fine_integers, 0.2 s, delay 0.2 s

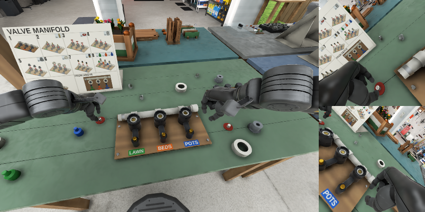R 389 -211 94, 1 1 -100, 94 33 1, 8, tips 15 30 124, 15 63 125, 7 43 74, -10 40 66, -21 39 60. L 464 203 42, 0 0 -100, -100 0 0, 11, tips 15 -28 124, 15 -65 125, 6 -44 75, -10 -40 66, -21 -39 60. Base. Head -6 41. Camera 139 -9 440, 66 -7 -75, -10 -100 1
38922,-21078,9436,18111,25581,202,823,1484,3021,12427,1535,6342,12522,664,4345,7374,-957,3971,6577,-2144,3935,5971,46371,20276,4187,22228,-22194,-42,1144,1517,-2793,12409,1524,-6522,12535,612,-4352,7476,-968,-4046,6619,-2076,-3893,5974,0,0,0,-996,7197

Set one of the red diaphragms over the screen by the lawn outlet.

38433,-30298,5876,17519,26015,23,788,1482,3028,12427,1452,6307,12482,657,4352,7324,-959,3982,6541,-2125,3936,5975,46335,20348,4107,22208,-22187,-21,1200,1527,-2731,12447,1503,-6579,12541,603,-4343,7498,-974,-4049,6545,-2047,-3896,5980,-18,16,-1,-996,7193
